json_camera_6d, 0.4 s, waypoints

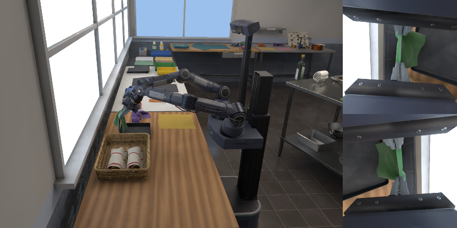R -331 -31 1959, -62 77 14, -77 -56 -29, 2. L -321 4 1873, -63 68 37, 77 56 29, 2. Base. Camera 905, 2 -92 -39
{"right": {"position": [-0.331, -0.031, 1.959], "rotation": [0.143, 0.291, -0.946, -0.773, -0.564, -0.291], "gripper": 0.002}, "left": {"position": [-0.321, 0.004, 1.873], "rotation": [0.014, -0.470, 0.883, 0.774, 0.564, 0.288], "gripper": 0.002}, "base": [0.000, 0.000, 0.000]}

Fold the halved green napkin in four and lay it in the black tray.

{"right": {"position": [-0.330, -0.031, 1.959], "rotation": [0.143, 0.292, -0.946, -0.773, -0.564, -0.291], "gripper": 0.002}, "left": {"position": [-0.321, 0.004, 1.873], "rotation": [0.013, -0.469, 0.883, 0.774, 0.564, 0.288], "gripper": 0.004}, "base": [0.000, 0.000, 0.000]}
